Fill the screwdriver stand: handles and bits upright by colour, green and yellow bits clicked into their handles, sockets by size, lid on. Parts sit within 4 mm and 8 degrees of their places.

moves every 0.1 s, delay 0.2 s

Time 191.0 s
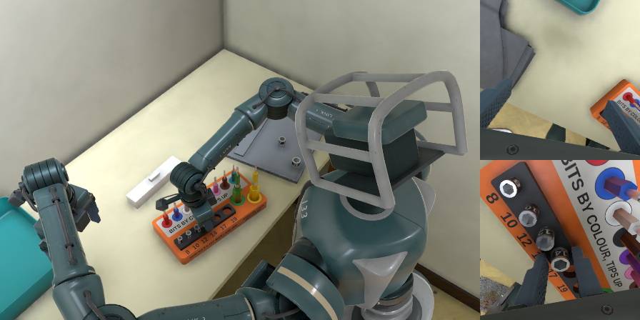C549 R479752410516598508457500590029e524680456 L416704367499600500537500593110e453665303

R503467511e509478508
R506463522
R510465533500501500508
R513470541
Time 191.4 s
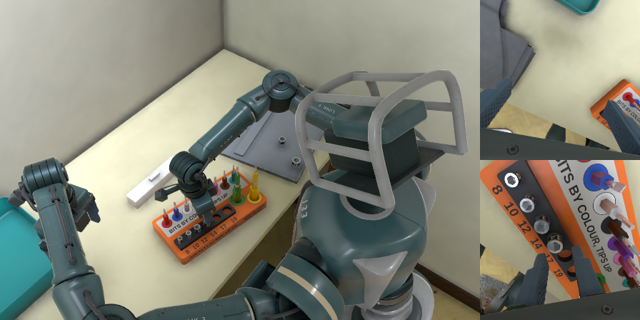C549 R479742413516598508457500590029e526674458 L416704367499600501537500593110e453664303

R516476545500501500500
R520481546
R522485546500501499500
R524489546500502499500
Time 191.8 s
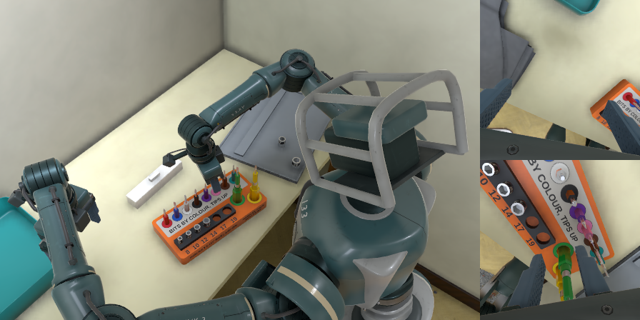C549 R485728429515599507458500591037e537667470 L416704367499600500537500593110e453664303

R526493546
R528496546501501500500
R529499545501501500500e541500520
R531503543
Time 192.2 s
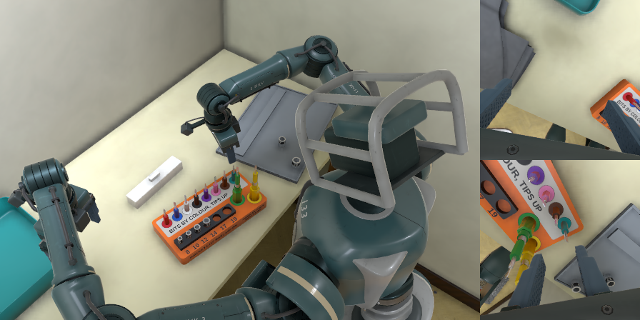C549 R495723450516598507460500591037e553666482 L416704367500600501537500593110e453664303

R533506541500501500500
R534509540500502500500
R535513538
R536518535500501499500
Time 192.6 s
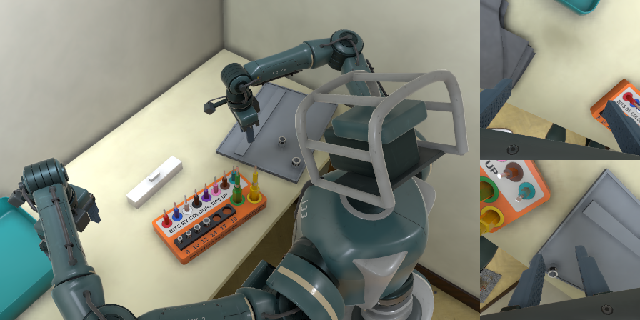C549 R509724469515599507461500592037e571668490 L416704367500600501537500593110e453665303

R536522533
R535527529500501499500e537513503
R532531524
R525534518501501500500
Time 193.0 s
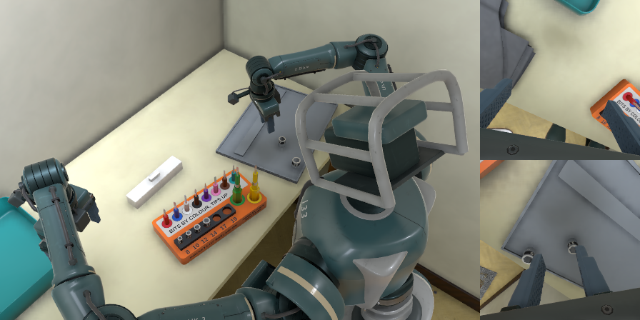C549 R524732485516599506463500593037e590674494 L416704367500600501537500593110e453665303

R517534511
R508526505500501500500
R502516501
R500507500
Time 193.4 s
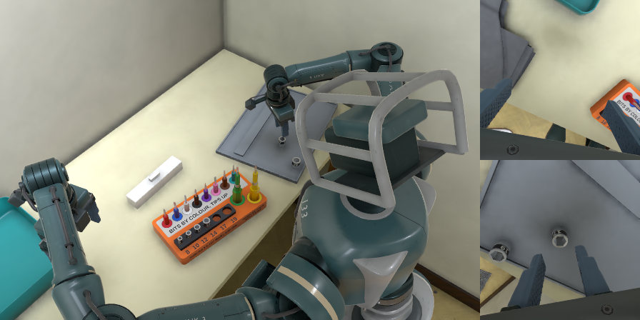C549 R535746493516598507464500593037e601680495 L416704367499600500537500593110e452664303

hold
hold
R500508500500501500500
R499515500
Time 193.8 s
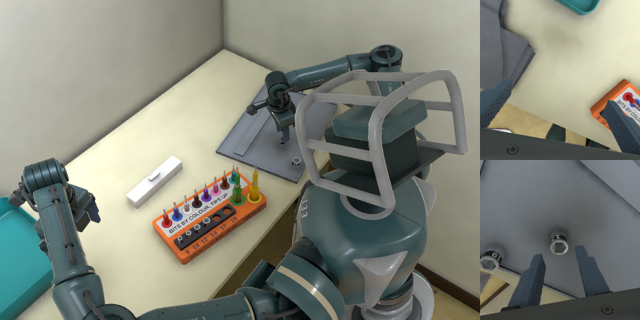C549 R536750493516598506464500593037e601682495 L416704367499600500537500593110e452664303

R500517501
R500515500
R500509500
hold
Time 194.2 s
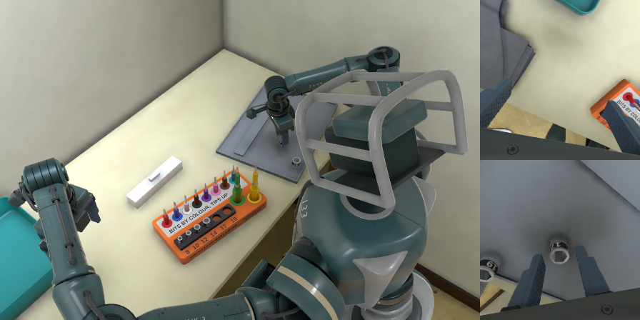C549 R536756494517598506465500594037e600684495 L416704367499600500537500593110e453664303

hold
R500500499500500501463
hold
R500500500
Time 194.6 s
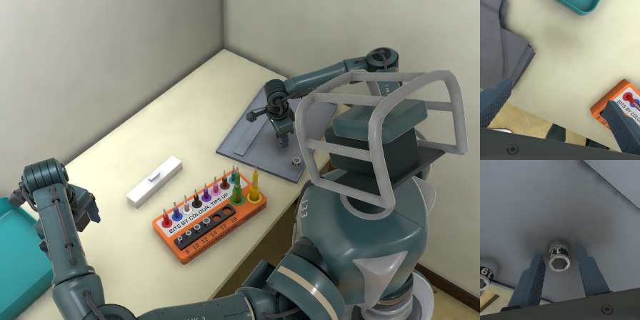C549 R536758494517598506465500594037e599684495 L416704367499600500537500593110e453664303

hold
hold
hold
hold
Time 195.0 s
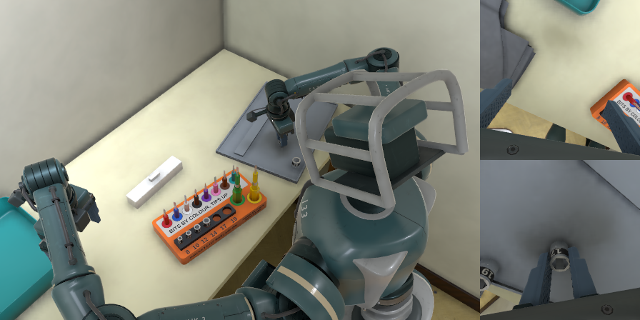C549 R536758493516599506465500594021e600684495 L416704367499600500537500593110e453664303

hold
R500494500
R498488500
R488481498
R476476496e478488501
R465474492500499499500e465484500
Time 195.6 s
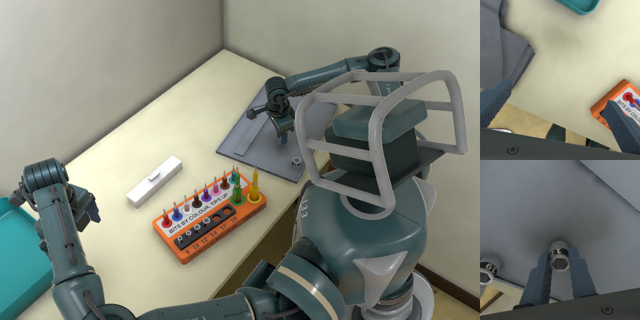C549 R535755493516599506465500594021e600684495 L416704367499600500537500593110e452664303

R459475488
R457476483500499500500
R458477479
R460478474500499501500
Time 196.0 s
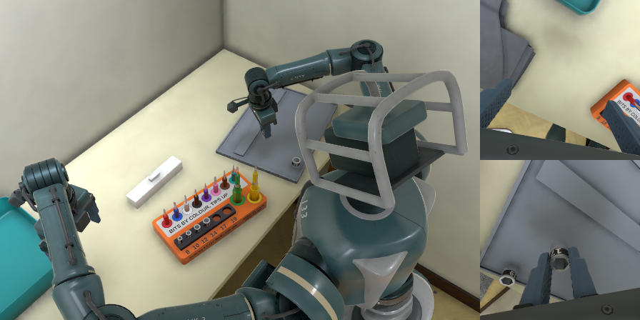C549 R519743489517598506464500593021e587678495 L416704367499600500537500593110e453665303

R462479470500498500500
R465480467
R468481464e465487484
R472483460500499501500
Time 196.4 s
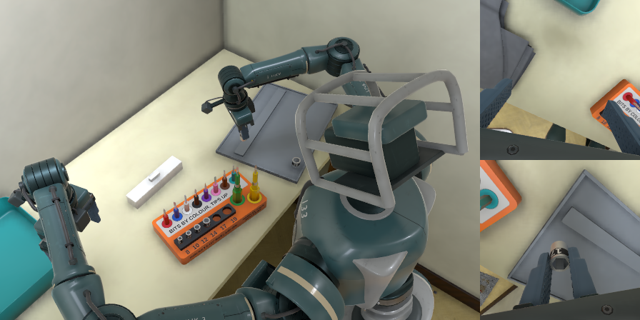C549 R502734477516598506462500593021e569674491 L416704367499600500537500593110e453665303

R475484457
R479487454500499500500
R482490452500498500500
R486494450
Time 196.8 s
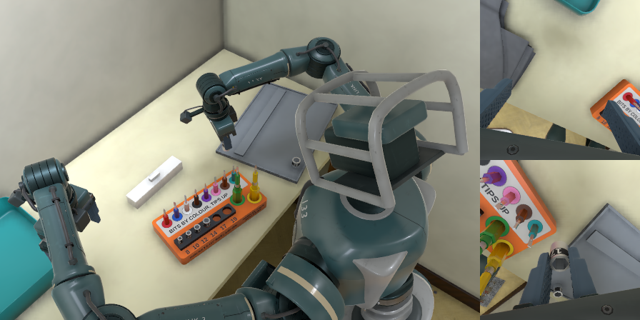C549 R490727459516599507461500592021e554669483 L416704367499600500537500593110e453665303

R489499450500499500500
R493505449
R497511450500499500500
R500521455e480503480
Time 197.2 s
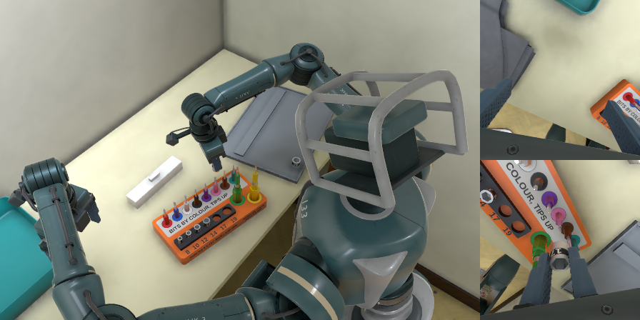C549 R485725437516598508459500591021e541667474 L416704367499600500537500593110e452665303

R502530461499499500500e482509483
R503536473499499500500
R502536485
R501527494500499500500
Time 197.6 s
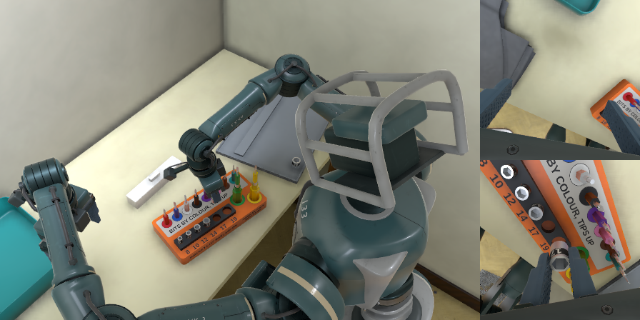C549 R485735418516598508458500591021e532669465 L416704367499600500537500593110e453664303

R500516499
R500507500500499501500
hold
hold
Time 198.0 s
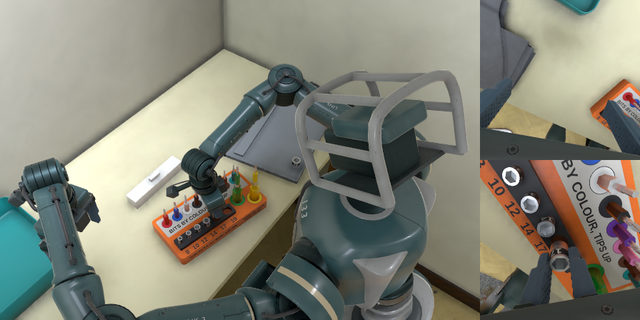C549 R485746416516598508457500590021e529675463 L416704367499600500537500593110e453665303

hold
R500501501
R500503501
R500505500500500499500
R499505500
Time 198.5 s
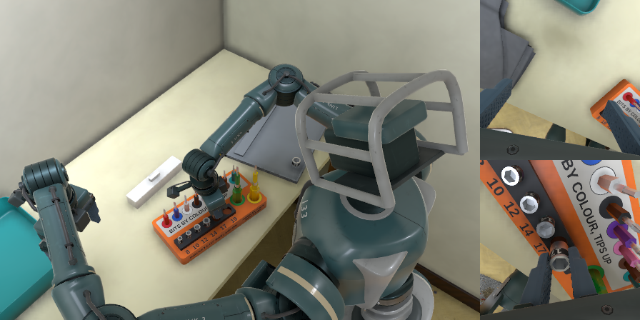C549 R486746416515599508456499590021e529675463 L416704367499600500537500593110e453665303

R500505500
R500505500
R500505500
R500505500
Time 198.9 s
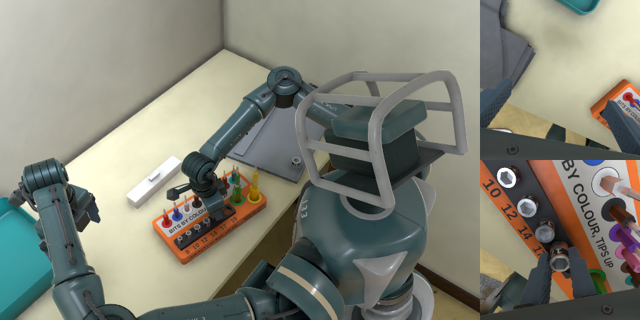C549 R486749416516598508456500590021e529677463 L416704367499600500537500593110e453665303

R500505500
R500505500
R500504500500500500511
hold
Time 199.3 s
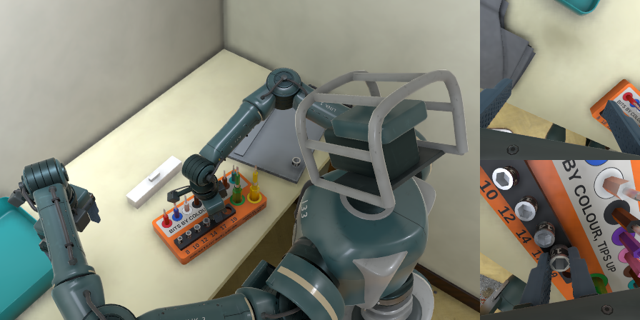C549 R485751416516598508456500590021e528678463 L416704367499600500537500593110e453665303

hold
hold
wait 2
R500494500
R500487501
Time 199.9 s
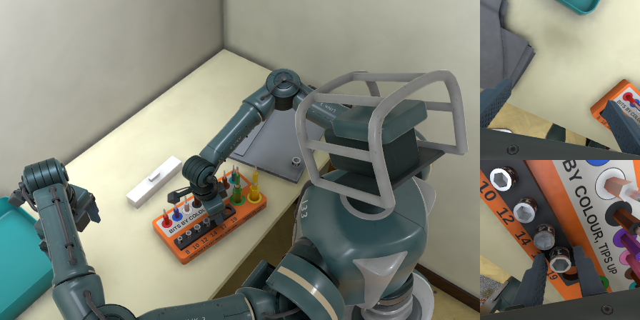C549 R485752416516598508456500590032e528679463 L416704367499600500537500593110e453665303

R499476505
R499469511
R499466523500501500500
R500468535500501500508
